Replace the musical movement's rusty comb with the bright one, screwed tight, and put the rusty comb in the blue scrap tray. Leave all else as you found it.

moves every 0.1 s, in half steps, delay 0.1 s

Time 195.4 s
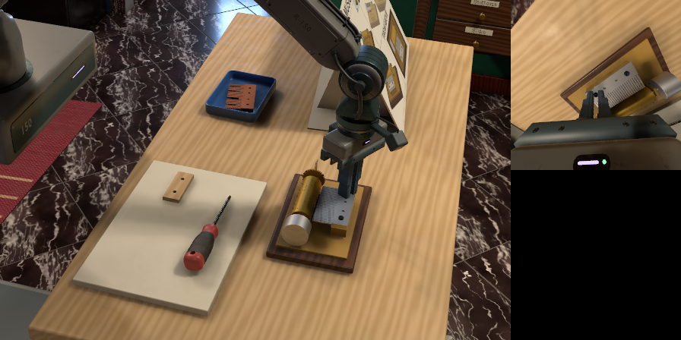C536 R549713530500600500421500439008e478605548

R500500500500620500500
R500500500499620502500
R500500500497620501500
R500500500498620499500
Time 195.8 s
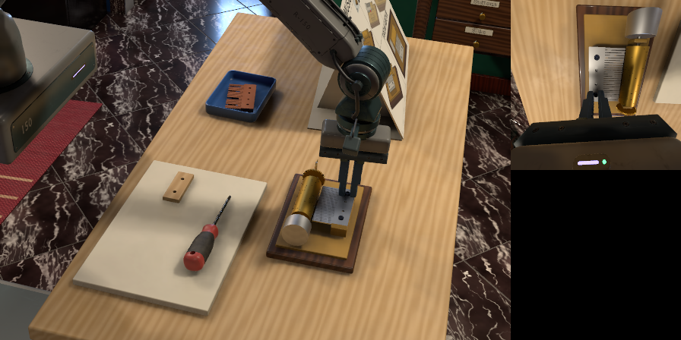C536 R549713531500600500403500523008e479607554

R500500500498620499500
R500500500498620499500
R500500500498620499500
R500500500500620500500
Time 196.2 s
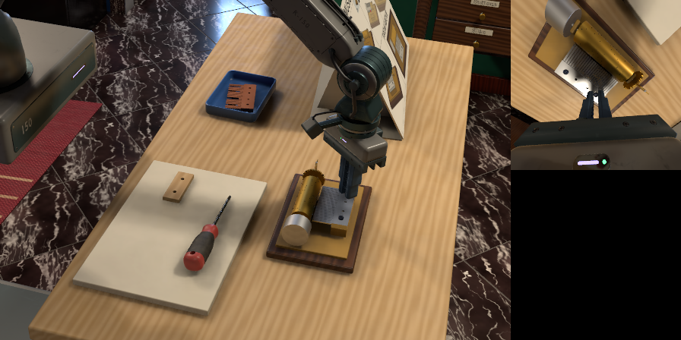C536 R549713531500600500457500590008e480609561

R499500502499612502500
R499500502497570501500
R499500502498526499500
hold
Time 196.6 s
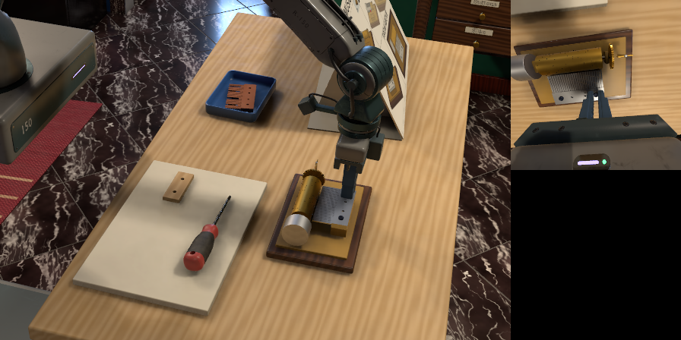C536 R549713530500600500530500595008e481612566

hold
R499500502502450501505
R499500502502402501500
R499498497500384500500
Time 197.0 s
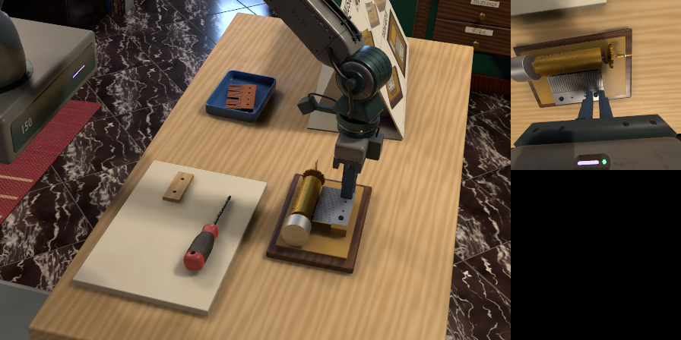C536 R549713531500600500519500598013e481611565

R499498497500382500500
R498500499502382501500
R500500500502382501500
R501500498502382501500
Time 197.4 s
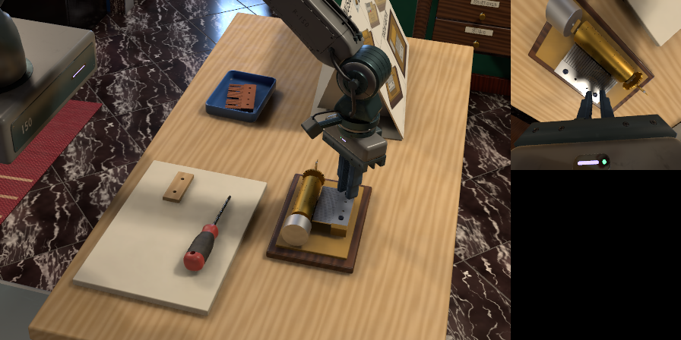C536 R549713531500600500437500578013e480608559

R500500500500382500500
R500500500500384500500
R500498500502384501500
R501498498502382501500
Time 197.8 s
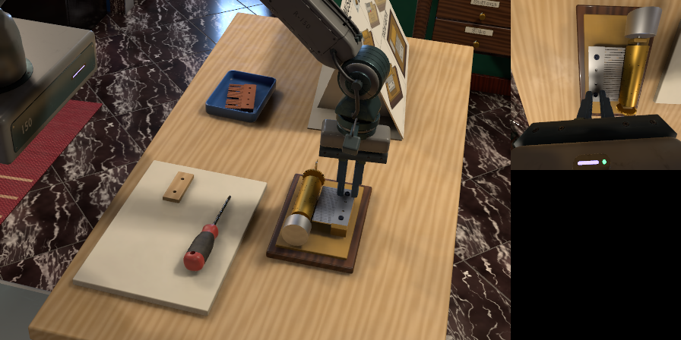C536 R549713531500600499400500502013e479606553

R500500500502382501500
R499500502502384501500
R500500500502384501500
R498500499502382501500
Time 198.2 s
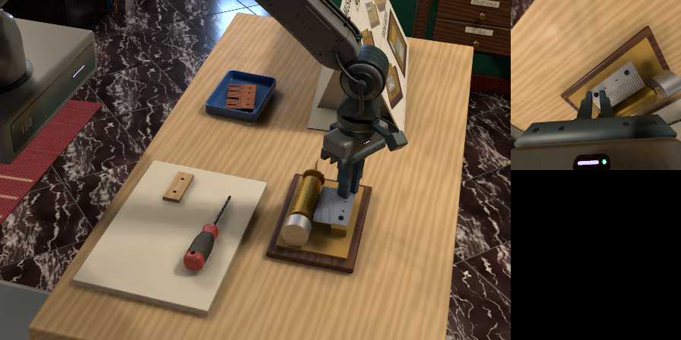C536 R549713531500600500434500425013e478606546

R498500499502382501500
R500500500503382499500
R500500500503384499500
R500500500500384500500
